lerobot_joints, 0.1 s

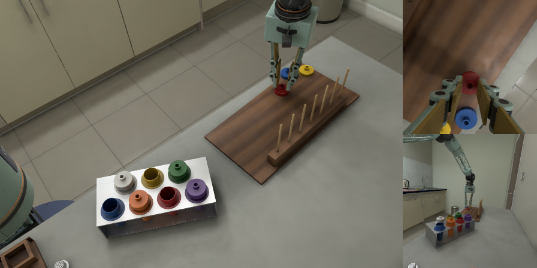R joints 29 60 73 0 47 -49, 871 -460 859, 0 0 -100, -34 94 0, 29. Torso joints 173. Base. Camera 174 -884 1633, 39 48 -79, 70 -71 -9
{"j1.pos": 28.6, "j2.pos": 60.1, "j3.pos": 73.0, "j4.pos": 0.0, "j5.pos": 47.1, "j6.pos": -48.7, "grip.pos": 16, "t1.pos": 172.9, "forward.pos": 0.0, "left.pos": 0.0, "turn_left.pos": 0.0}

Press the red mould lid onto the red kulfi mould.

{"j1.pos": 28.6, "j2.pos": 60.6, "j3.pos": 73.2, "j4.pos": 0.0, "j5.pos": 46.3, "j6.pos": -48.7, "grip.pos": 16, "t1.pos": 172.9, "forward.pos": -0.1, "left.pos": 0.0, "turn_left.pos": 0.0}
